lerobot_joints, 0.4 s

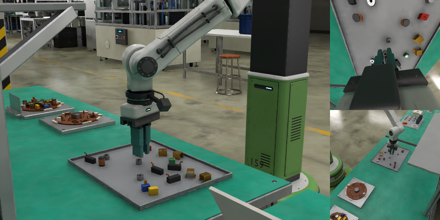R joints -71 74 126 85 -73 -54 51, 698 185 53, 1 -1 -100, -97 -25 0, 14. Torso joints 603. Base. Camera 1264 1003 411, -60 -76 -25, -78 62 -1
{"j1.pos": -71.2, "j2.pos": 73.5, "j3.pos": 125.8, "j4.pos": 85.1, "j5.pos": -73.3, "j6.pos": -53.9, "j7.pos": 50.6, "grip.pos": 15, "t1.pos": 602.8, "forward.pos": 0.0, "left.pos": 0.0, "turn_left.pos": 0.0}

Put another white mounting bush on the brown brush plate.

{"j1.pos": -68.0, "j2.pos": 76.1, "j3.pos": 124.9, "j4.pos": 99.8, "j5.pos": -67.5, "j6.pos": -59.2, "j7.pos": 32.8, "grip.pos": 0, "t1.pos": 602.5, "forward.pos": 0.1, "left.pos": -0.1, "turn_left.pos": 0.0}
